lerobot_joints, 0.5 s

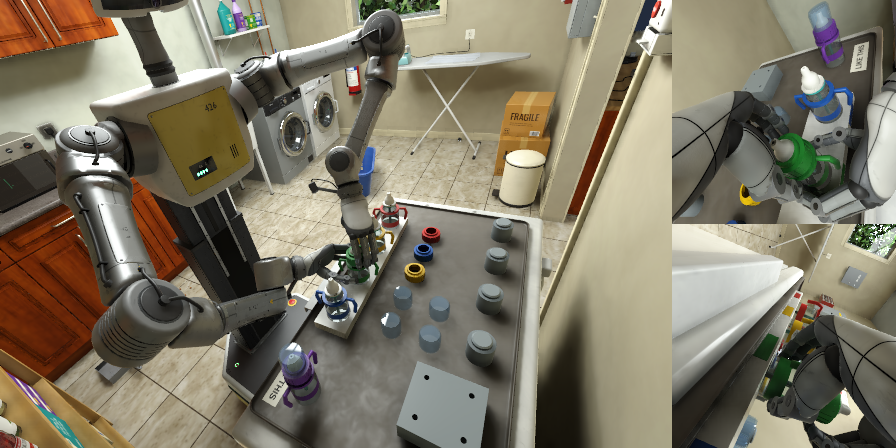R joints 61 35 -117 104 -62 -50 52, 497 50 51, 91 28 -30, -29 96 0, 50, tips 13 18 134, 25 84 135, 7 84 135, -11 84 131. L joints 95 48 -130 127 3 -37 111, 507 55 121, -1 -1 -100, -74 67 0, 66, tips 12 -10 134, 25 -92 136, 6 -92 135, -12 -93 132. Torso joints 825. Base. Camera 860 -409 658, -53 60 -60, 81 56 -16
{"right_j1.pos": 60.5, "right_j2.pos": 34.7, "right_j3.pos": -116.9, "right_j4.pos": 103.6, "right_j5.pos": -61.5, "right_j6.pos": -50.3, "right_j7.pos": 52.0, "right_grip.pos": 48, "right_thumb_x.pos": 13.2, "right_thumb_y.pos": 17.7, "right_thumb_z.pos": 133.9, "right_index_x.pos": 24.8, "right_index_y.pos": 83.8, "right_index_z.pos": 135.5, "right_middle_x.pos": 6.7, "right_middle_y.pos": 84.2, "right_middle_z.pos": 135.1, "right_ring_x.pos": -11.0, "right_ring_y.pos": 84.2, "right_ring_z.pos": 131.2, "left_j1.pos": 95.2, "left_j2.pos": 48.1, "left_j3.pos": -130.4, "left_j4.pos": 126.6, "left_j5.pos": 3.4, "left_j6.pos": -37.0, "left_j7.pos": 110.9, "left_grip.pos": 64, "left_thumb_x.pos": 11.9, "left_thumb_y.pos": -9.7, "left_thumb_z.pos": 133.7, "left_index_x.pos": 24.7, "left_index_y.pos": -92.2, "left_index_z.pos": 135.5, "left_middle_x.pos": 6.4, "left_middle_y.pos": -92.2, "left_middle_z.pos": 135.4, "left_ring_x.pos": -11.7, "left_ring_y.pos": -93.0, "left_ring_z.pos": 131.6, "t1.pos": 824.8, "forward.pos": 0.0, "left.pos": 0.0, "turn_left.pos": 0.0}

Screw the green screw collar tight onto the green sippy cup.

{"right_j1.pos": 60.5, "right_j2.pos": 34.7, "right_j3.pos": -116.9, "right_j4.pos": 103.5, "right_j5.pos": -61.6, "right_j6.pos": -50.3, "right_j7.pos": 52.1, "right_grip.pos": 34, "right_thumb_x.pos": 14.2, "right_thumb_y.pos": 54.1, "right_thumb_z.pos": 123.9, "right_index_x.pos": 23.7, "right_index_y.pos": 64.0, "right_index_z.pos": 131.5, "right_middle_x.pos": 6.6, "right_middle_y.pos": 71.5, "right_middle_z.pos": 132.2, "right_ring_x.pos": -10.9, "right_ring_y.pos": 78.9, "right_ring_z.pos": 130.6, "left_j1.pos": 90.6, "left_j2.pos": 33.9, "left_j3.pos": -114.8, "left_j4.pos": 131.8, "left_j5.pos": 42.9, "left_j6.pos": -87.8, "left_j7.pos": 150.8, "left_grip.pos": 61, "left_thumb_x.pos": 12.4, "left_thumb_y.pos": -12.7, "left_thumb_z.pos": 133.7, "left_index_x.pos": 24.7, "left_index_y.pos": -90.1, "left_index_z.pos": 135.5, "left_middle_x.pos": 6.4, "left_middle_y.pos": -89.7, "left_middle_z.pos": 135.4, "left_ring_x.pos": -11.7, "left_ring_y.pos": -90.5, "left_ring_z.pos": 131.6, "t1.pos": 825.4, "forward.pos": 0.0, "left.pos": 0.0, "turn_left.pos": 0.0}
